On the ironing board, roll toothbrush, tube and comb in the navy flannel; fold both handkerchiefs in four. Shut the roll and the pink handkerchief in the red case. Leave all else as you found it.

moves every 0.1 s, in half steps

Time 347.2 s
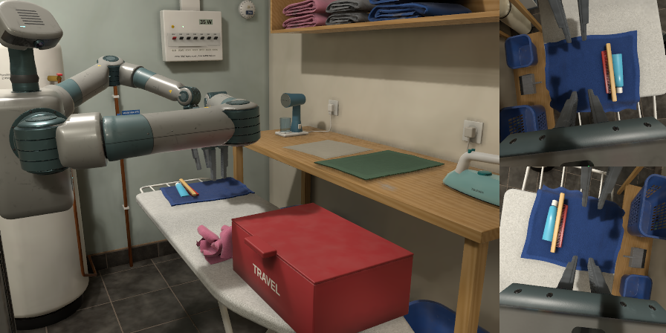C515 R471610614497597524590493544026e490546515 L456610646518596480411508456026e366521687

R442496471497498505500 L446498472
R444496470 L448498471499500504500
R444498470499500504500 L448498471499500504500e477496506
R444500470 L448500471e478492503
R444502472499500504500 L448500471
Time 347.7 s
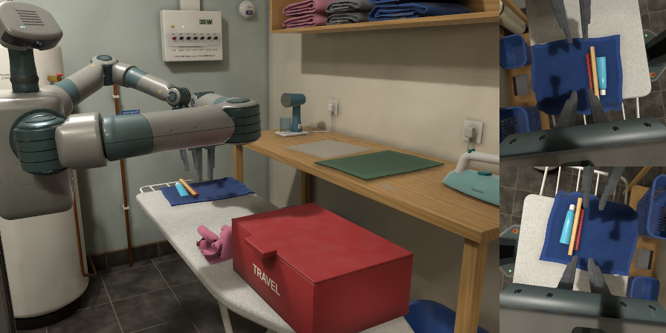C515 R459609609494597523590495544026e490545513 L445610641516596479411505455026e360521689

R444502472 L448500471499500502500
R444504472 L448502471
R444504470499500502500 L448504471499500502500
R444506470499500502500 L448504471499500504500e476516510
R444506470 L448506471e478528511
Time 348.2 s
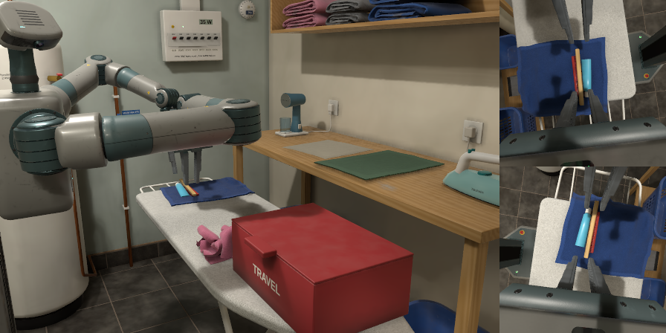C515 R448611604493597522590497544026e491545513 L435611636515597478411504455026e354521690

R444508472497500505500 L448508471497500505500
R446512472 L450514473
R453524476 L458524477
R465536482499500502500 L469536481499500502500
R478542487 L478542487
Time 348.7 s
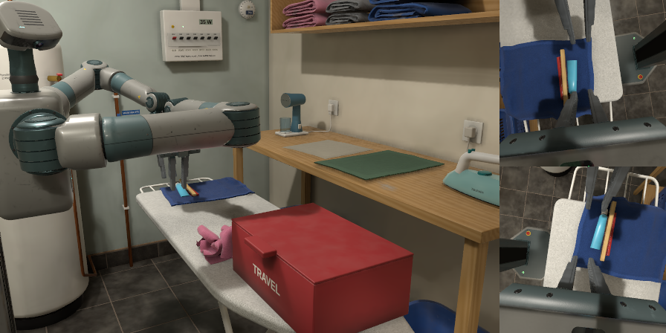C515 R439614600491597521590499544026e490548514 L426614632513597477411501455026e349526692

R487544491 L487544491
R494536493 L493536496
R497528497 L497526497
L497514497
hold
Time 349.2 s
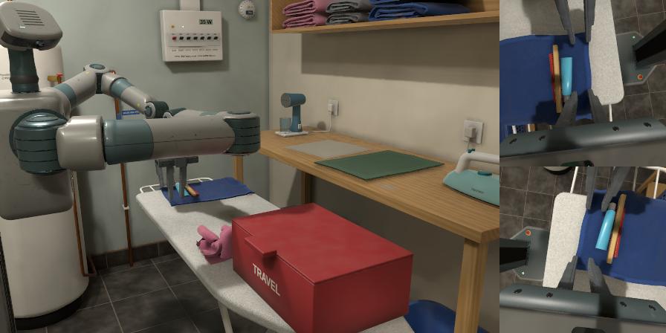C515 R437621599490597520590500544026e490553514 L425621631512596477411500455026e350529693

hold
L500500498
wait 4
R500500498 L500500498
R500504498 L498502499
R500508498 L498506499500502500500
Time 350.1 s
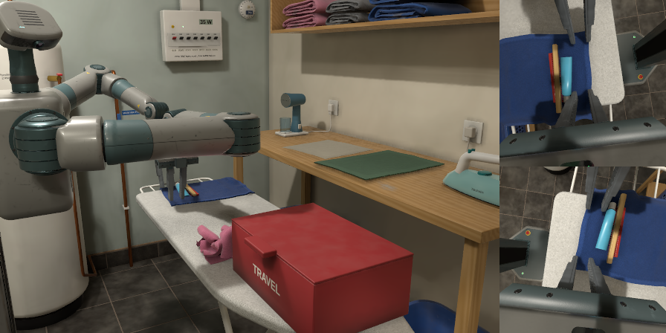C515 R437622599490597520590500544026e490553514 L425622631512597477411500455026e351530693

R500510498 L498508499500502502500
R500510498 L500510498
L499508496
R499504496
hold
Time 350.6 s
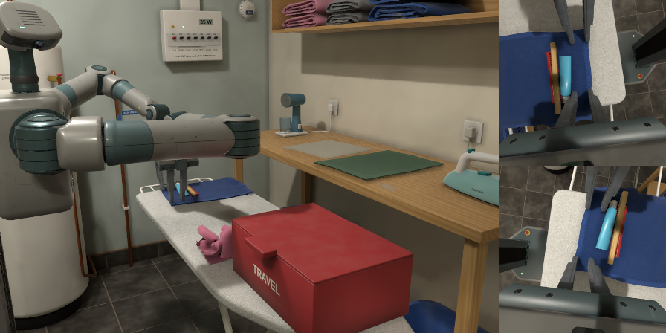C515 R437624599490597520590500544026e490554514 L425624631511597477410500456026e352531693

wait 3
R500500498 L500500498
R498502499 L500502498
R498504499 L499504496
R498504499 L499504496
L501506496
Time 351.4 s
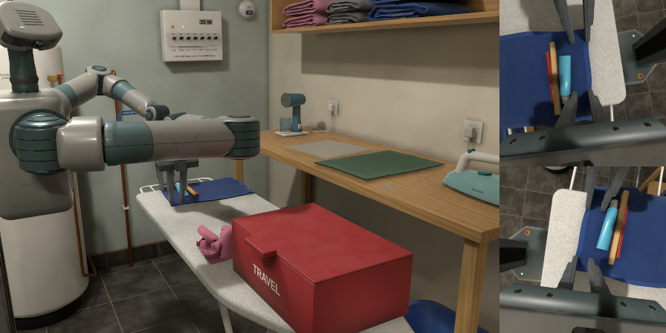C515 R437625599490597520590500544026e490555514 L425625631511597477410500456026e352531693

hold
hold
hold
R500502500500498502494 L501504496500500500493
hold
R502502500500500502494 L501504498500500500495
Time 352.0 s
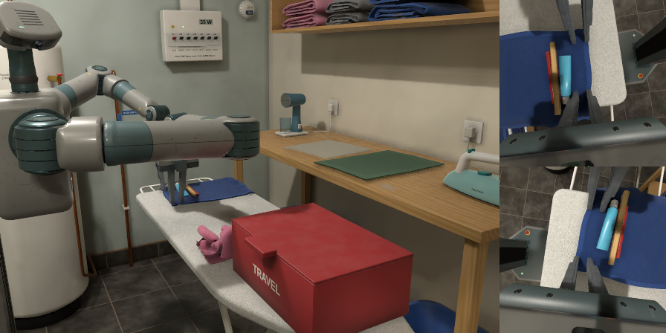C515 R437625599490597520590500545020e490555514 L425625631511597477410500456020e352531693

R502502500500500500500
R502502500500500500495 L502502500500500500494
R502504501 L504504499
R502504500500500500497 L504504499500500500497
R504502501
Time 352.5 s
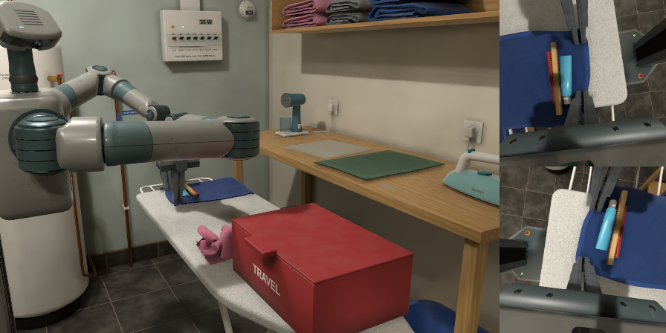C515 R438625599490597520590500544005e490555514 L425625631511597477410500456006e353531693

L504502499
R504504501 L504504501
hold
hold
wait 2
R504500499 L504500499500500500500
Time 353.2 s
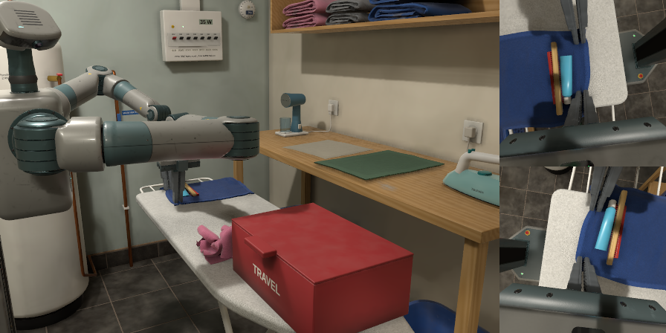C515 R438625600489597520590501545005e490555515 L426625631511597477410500456006e353531693

R504496499500500500500 L504496499
R506490501499500502500 L506490501499500502500
R506482501 L506482501
R506476501497500505500 L506476501497500505500
R506470501498500507500 L506470501497500505500
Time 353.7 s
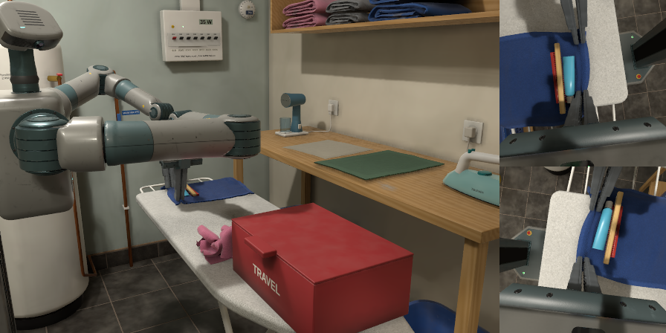C515 R439622600488597519589503545005e490554514 L427622632509597476410497456005e353530693

R509470502496500509500 L509470502494500510500
R511470503495500512500 L511470503493500512500
R514472505493500514495 L514472505492500516500
R516474506492500516500 L516474506492500516500
R518476506492500516500 L518476506492500516500
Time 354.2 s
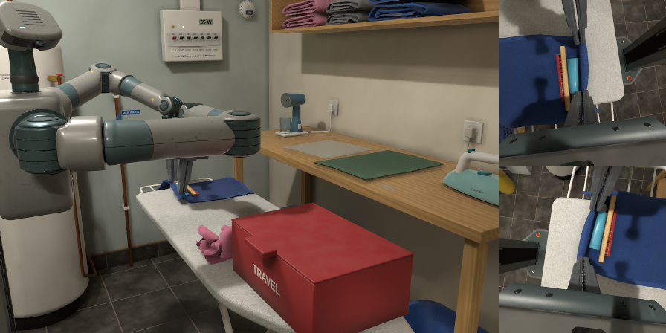C515 R442617602479597514589513544003e490553514 L429617633500596471411487456005e357529692

R518478506492500518500 L518478506492500516500
R518482508490500519500 L518482508492500518500
R518486508491500521500 L520486507493500520500e550496486
R518490508489500521500 L520490507491500521500e554500485
R520494507489500521500 L520492507491500521500
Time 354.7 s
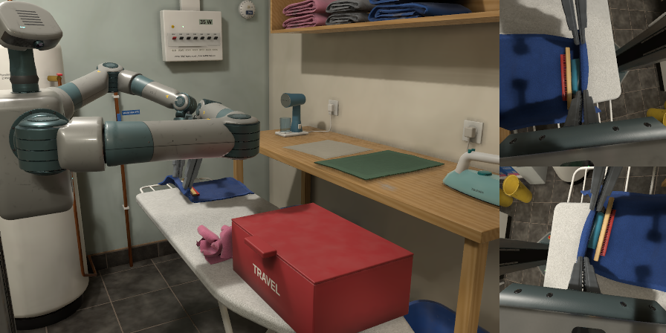C515 R446614603467594509586526543003e490555515 L433614635489593466413474457005e365528689

R520494507489500521500 L520492507489500521500
R520494507491500521500 L520492507489500521500
R521492509491500521500 L521494509489500521500
R521494509491500521500 L521494509491500521500
R521496509489500521500 L521496509491500521500
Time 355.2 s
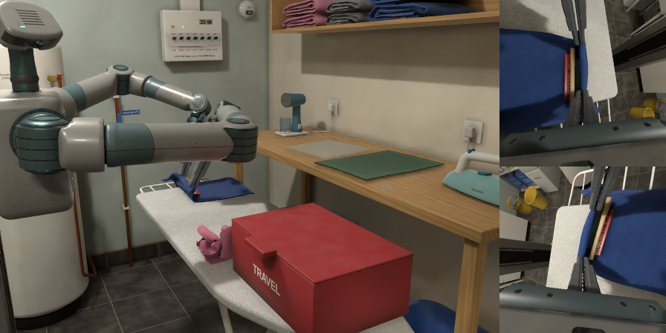C515 R450613606452588501581543540003e488558519 L438613638474587458419457460005e375530687

R521498509489500521500 L520496507491500523500
R522500507489500521500 L522500507491500523500
R522502507489500521500 L522502507491500521500
R522506507489500521500 L523504509491500521500
R520508507491500521500 L520508507490500519500
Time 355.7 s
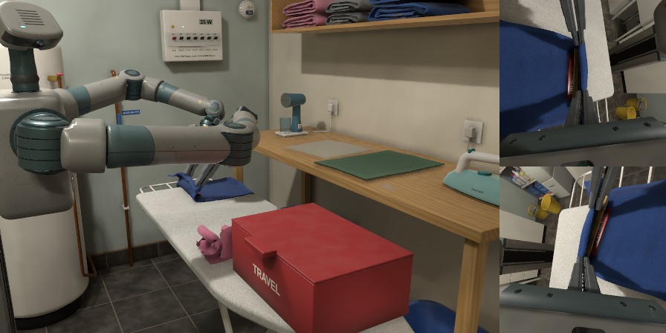C515 R455614608440580495573558536003e485562526 L442614640462579452427443464005e386535682

R516508508492500518500 L518508508490500519500
R516508506494500516500 L515508505492500516500
R511506503495500512500 L511506503495500512500
R508506500496500507500 L509504502496500509500
R502502500497500505500
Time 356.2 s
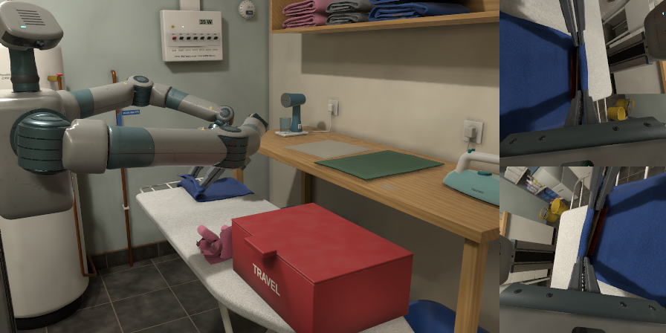C515 R458616609433573492567566534003e482565532 L445616641455572448433434467005e394540678

hold
hold
hold
R499498496
hold
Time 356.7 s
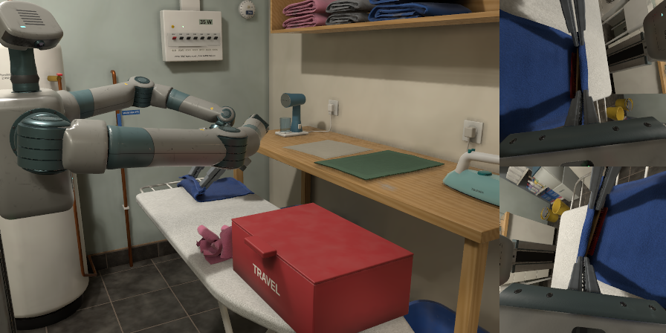C515 R458616610432573491567567533003e482565533 L446616641454572448433433467005e395541677

hold
hold
hold
R500498498 L500498498
R502498500
R506498501499500502500 L504498499499500502500
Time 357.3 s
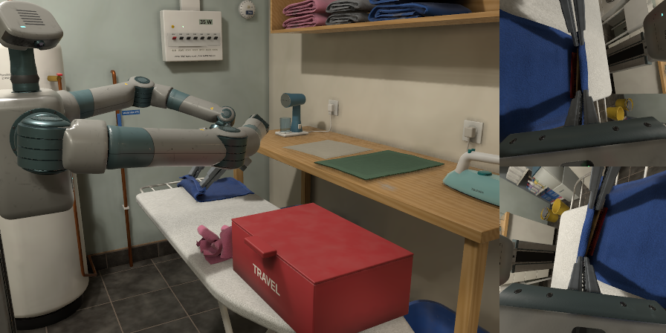C515 R458616610432573491567567533003e481565533 L446616641454572448433433467005e395541677

R509498502 L506498501
R511500502499500504500 L509498502499500504500
R511502503 L509500504
R511504502 L509502502e523508484
R509506502 L507504502e521504485
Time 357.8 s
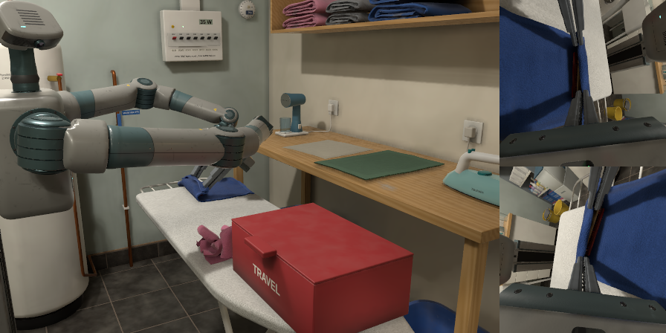C515 R461616611430571491565568533003e480565536 L448616642452571447435432468005e398542676

R506506501 L506504501e518508488
R504506499 L504504501e514510490
Le513510493
hold
hold
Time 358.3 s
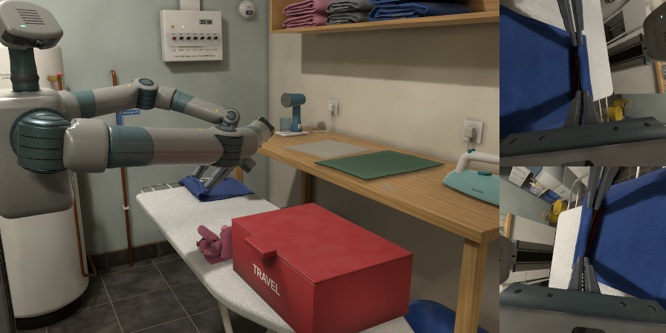C515 R462617611430571491566568533003e479565537 L449617643452570447435432468005e399542675

hold
hold
hold
hold
R504492499500500500514 L504494499500500500512
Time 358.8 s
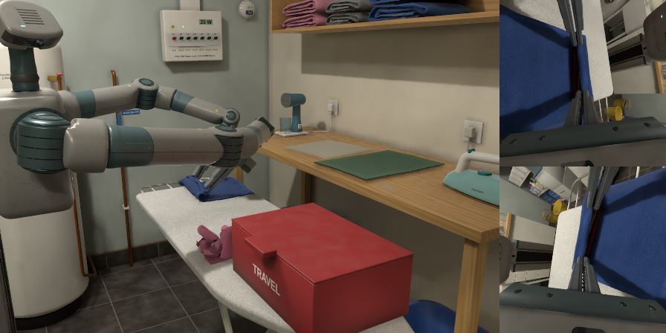C515 R462618611430571491566568533008e479565537 L449617643452570448435432468005e399542675

R509488502 L509488502
R518486508 L518486506
R525488510 L523486511501500498500
R529488511502500493500 L529488511504500493500
R529488511505500486504 L530490513507500488504
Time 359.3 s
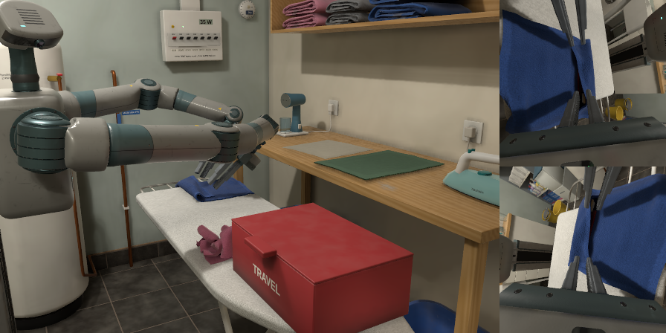C515 R466616613431571491566568533017e476563541 L452615645453571448434432467017e402543673

R533486510509500479500 L532488513510500481500
R533486509511500477500 L529486511511500477500
R534484506512500474500 L530486513512500474500
R534486506512500474504 L530486513514500474504
R534486506514500474500 L530488513514500474500
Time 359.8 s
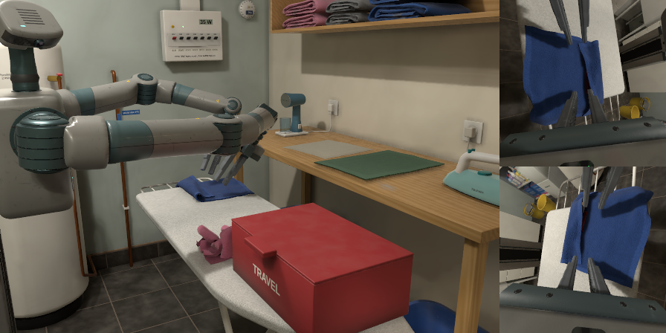C515 R472613616442582496575555537025e479558539 L458613648464581453425445463025e399538674

R537488508514500474500 L530490513514500474500
R537492508514500474500 L530492513514500474500e485476506
R535496510514500474500 L532496513512500474500e486478503
R537498510512500474500 L532498515512500474500e487486505
R537500510512500474503 L535500516512500472503e485488508
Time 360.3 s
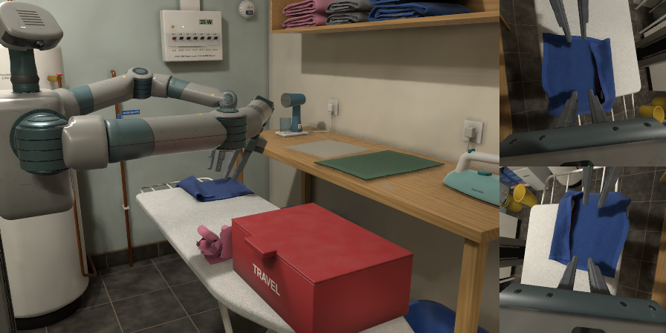C515 R480612618458591504583537541025e482553534 L465612651479590461417463459025e395533676

R536502512512500474500 L535502516514500472500
R536502512514500474500 L535502516514500472500
R538502511514500474500 L534504514514500474500
R538504511514500474500 L537504516512500474500
R538506513514500474500 L537506516512500474500
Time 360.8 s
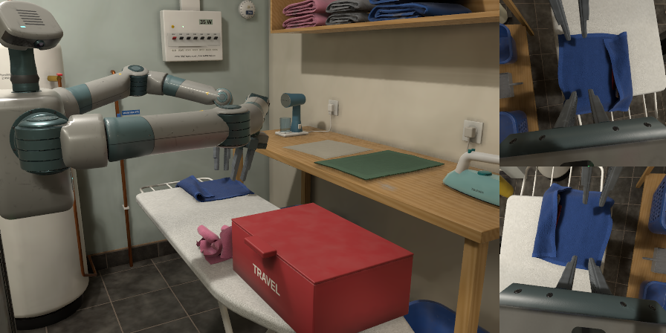C515 R488613621476596513588516544028e484550530 L473614655497595470411484456028e391530678

R536508512513500476500 L537506516512500474500
R527506508510500481500 L525504510510500481500
hold
hold
hold
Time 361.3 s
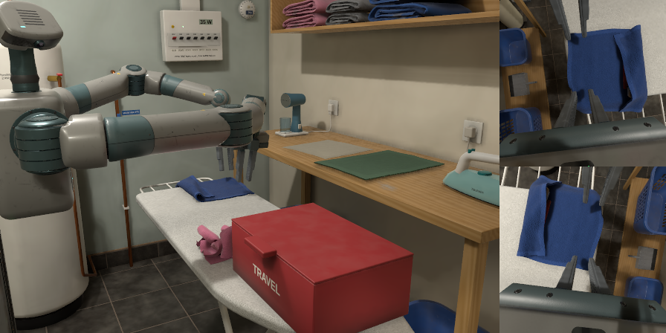C515 R493615623486597517589505544028e485550527 L477615657507597475410495456028e389530679

L500498498
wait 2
R499500496 L499502496
R499504496 L499506496
R500510498502502500500 L501510496501500498500
R500516498501502498500 L501514496
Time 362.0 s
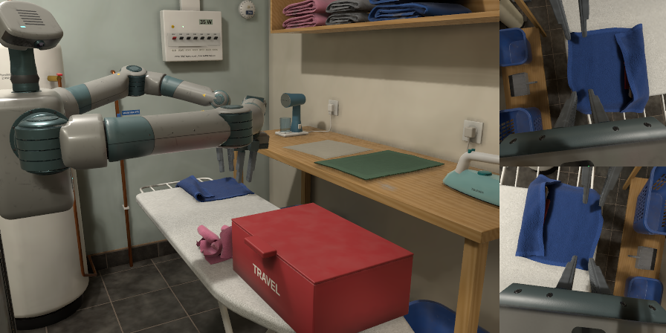C515 R493615623486597518590505544028e486550527 L477616657507597475410495456028e389531679

R500520498503500497500 L501518496501500496500
R500524498 L501522494501500496500
R501526498503500495500 L501526494
R502526500 L502526493503500495500
R501524498503500495500 L502524493
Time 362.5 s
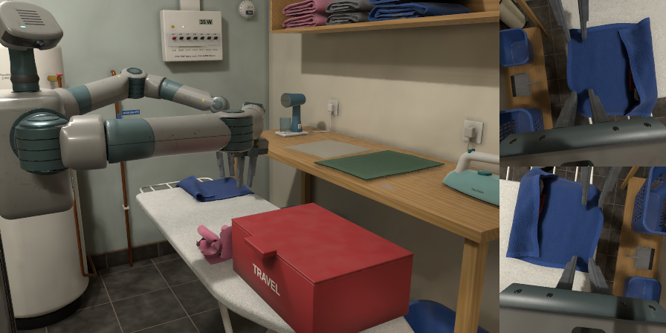C515 R493621623488597519590502544028e486553526 L478621656510597476410498456028e389533680

R501520498 L502520493
R501516498 L501516496501500498500
R500512498501500498500 L501512496
hold
hold
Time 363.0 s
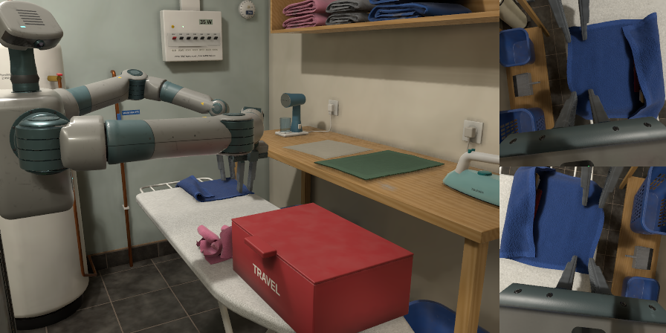C515 R493624623490597520590500544028e486555525 L478624656511597477410500456028e389534680

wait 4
R500500498 L497502497
R500502498
R498504499 L497504497
R498504499
R498506499 L497506497
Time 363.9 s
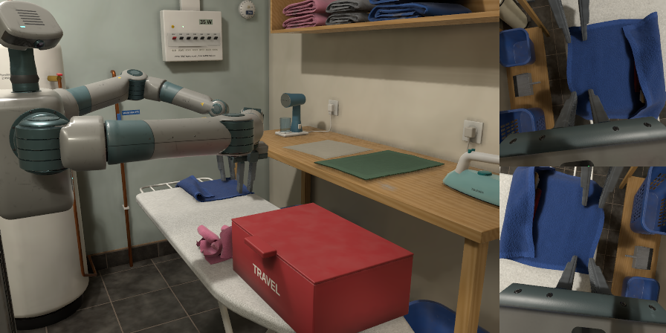C515 R493625623490597520590500544028e486555525 L478624656512597477410500456028e389534680

hold
L497504497
L497504497
hold
R498502499
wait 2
R498504499500500500493 L495504497500498502493
R495504497 L495504495
R495504497500500500490 L493506496500500502493
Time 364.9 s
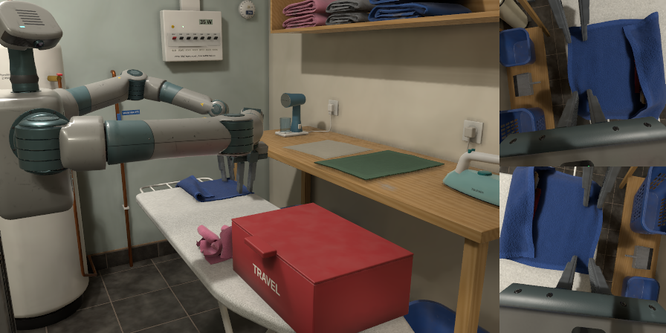C515 R493625623490597520590500544028e486555525 L478624655512597477411501455022e389534680

R493502496 L490504494
R491504496500500502490 L490504494500500500495
R490504494 L490504494
R490504494500500500490 L490506494500500502496
R490504494500500500500 L490506494
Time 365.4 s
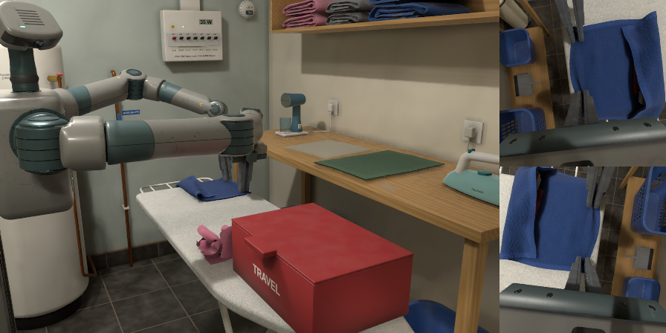C515 R492625623490597520590500544009e486555524 L478624655513597477411501455006e388534681

R492504494500500500495 L490506494
R492504494 L488504493499500502500
R492504494
L490506494
hold
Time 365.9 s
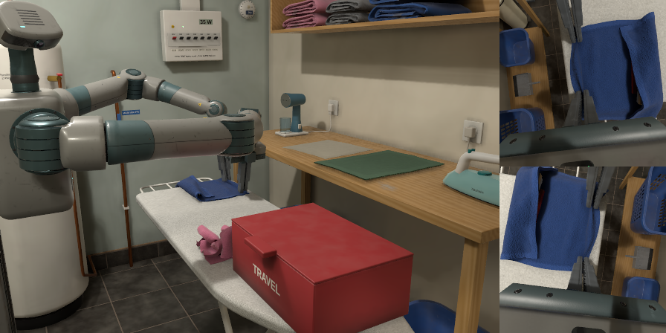C515 R491625622490597521590500544004e487555524 L477624654512597477410501456006e387534681

R497504495500500500490
hold
R497504497 L495506497
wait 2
R495500495 L493502496
R495496495499500502500 L493498496
R492488494 L490490494
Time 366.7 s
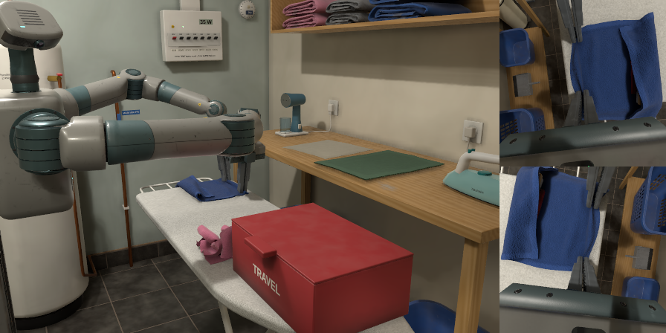C515 R491624622490597521590500544003e487555523 L476624654512597477410501456006e387534681

R492480494 L488482493499500504495
R490470494498498500500 L488474493
R490462492 L488468493
R490460492 L490464492
R490458492500500500500 L490464492
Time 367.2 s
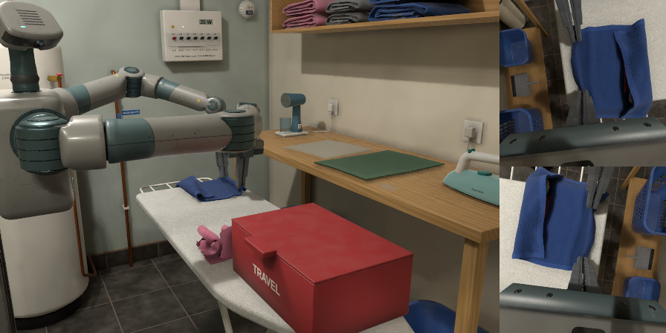C515 R489619621489598519589501545003e487552523 L474620653510597477410499456004e386532682

R490460492 L490464492
R487460491 L490464492
R485460489 L488464493
R485460489 L488466493
R483462490 L486466491
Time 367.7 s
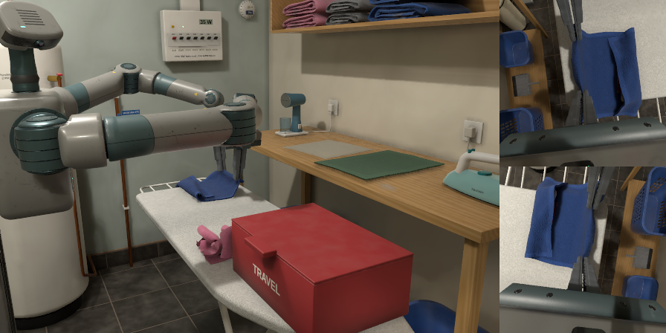C515 R488613620490598519590501544003e488548522 L473614653510597477410499456004e383528682

R481464490 L484468492
R479464489 L481468488
R478464487 L481470488
R476466485 L478470487
R475468483 L478470485
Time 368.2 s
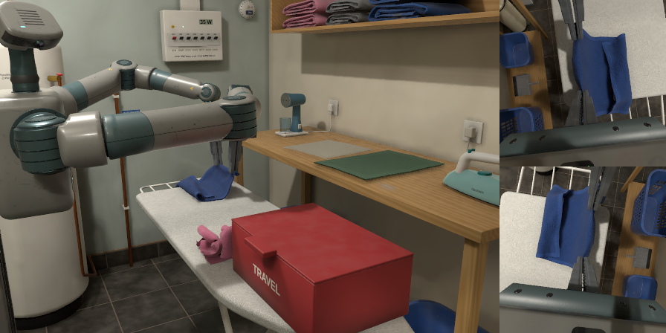C515 R483605618490598520590501544003e488544520 L469607651510597477410499456004e380525683

R473470484 L476472485e486482501
R473472484 L474474486
R470472485 L474476486
R469474483 L472478484
R467478481 L471478482
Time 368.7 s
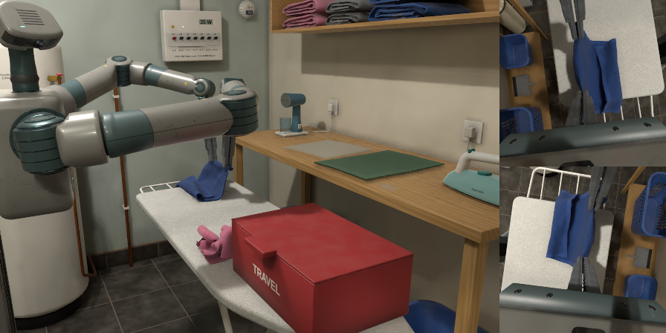C515 R478600616490598520590501544003e489540518 L464603649510597477410499456004e376521684

R467480481 L469480483
R466482479 L469482483
R466484479 L469484481
R466486479 L469484481
R464486480 L467486481
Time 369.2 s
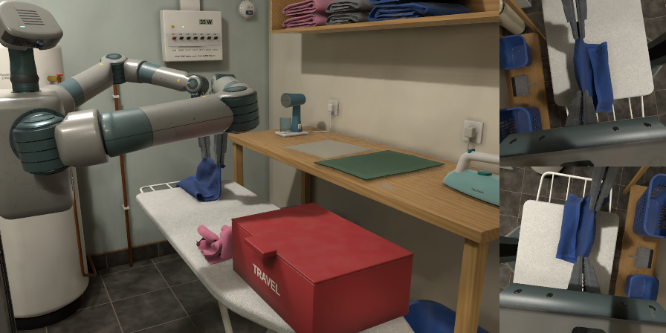C515 R472597613490597520590501544003e489538515 L459600646511597477410499456004e371519685

R464488480 L467488481
R464488480 L467490481
R467492481 L469490483e484492502
R469494483 L473492484
R476496485 L478494487
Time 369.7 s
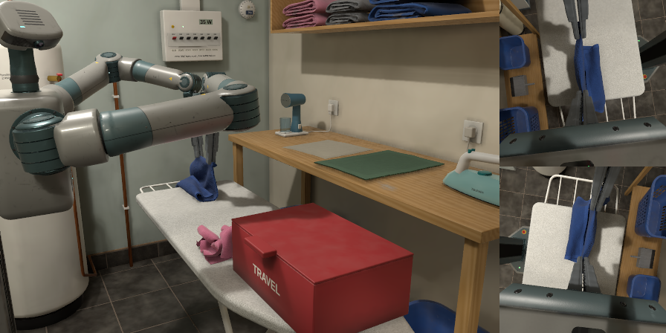C515 R465595609490598520590501544003e490537513 L452598643511597477410499455004e366518686

R483496488 L485496489
L490496494
hold
R497498497 L497498497
hold
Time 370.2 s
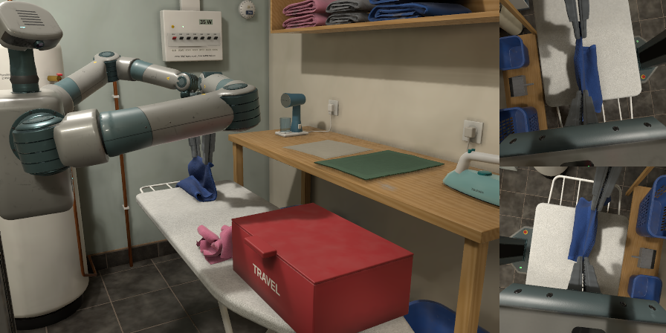C515 R463595608489598519590501544003e490536513 L451598642510597476410499456004e365518686

hold
hold
R495498495 L497498495
R492498494 L492498494
R486498491 L487498491
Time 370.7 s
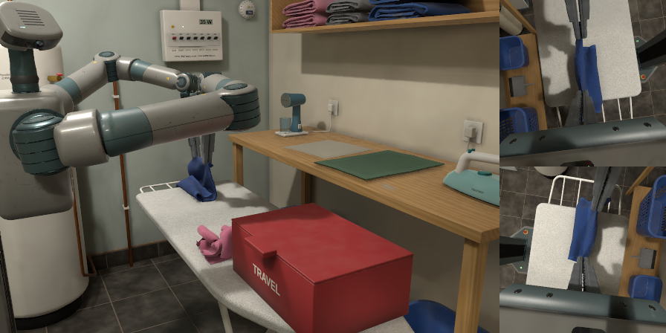C515 R462595608489598519590501544003e490536512 L450598641510597476410499456004e364518687

R481498488 L483498490
R476500485 L478498487
R472502484 L476500485500500498500
R469504483 L473502484
R469504481502500500500 L473502484
